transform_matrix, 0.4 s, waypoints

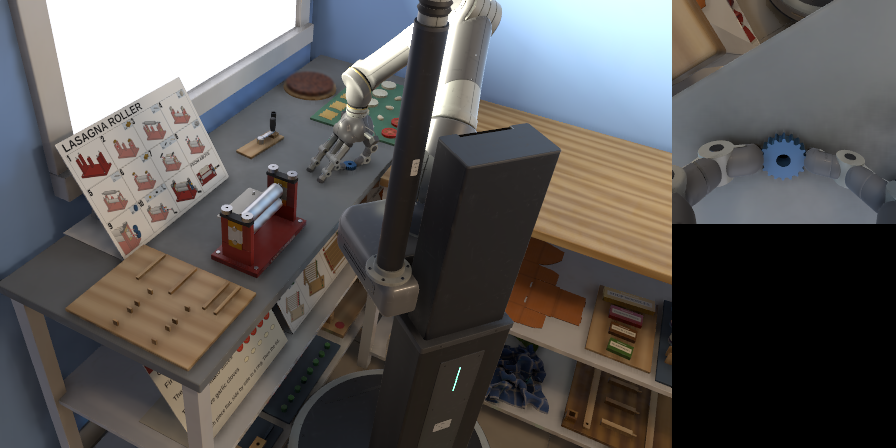R 569 -57 864, 0 2 -100, -16 99 2, 33, tips 0 -29 157, 30 117 164, 0 27 159, -30 116 164. Base. Camera -829 659 1870, 71 -35 -62, -39 -92 8
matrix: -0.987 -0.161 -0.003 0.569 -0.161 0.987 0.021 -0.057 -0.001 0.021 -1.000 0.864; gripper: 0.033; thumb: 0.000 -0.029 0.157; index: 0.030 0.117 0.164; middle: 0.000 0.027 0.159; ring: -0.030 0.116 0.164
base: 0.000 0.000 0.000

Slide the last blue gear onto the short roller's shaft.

matrix: -0.987 -0.161 -0.003 0.569 -0.161 0.987 0.019 -0.057 0.000 0.019 -1.000 0.872; gripper: 0.018; thumb: 0.000 -0.026 0.156; index: 0.030 0.108 0.170; middle: 0.000 0.022 0.158; ring: -0.030 0.106 0.171
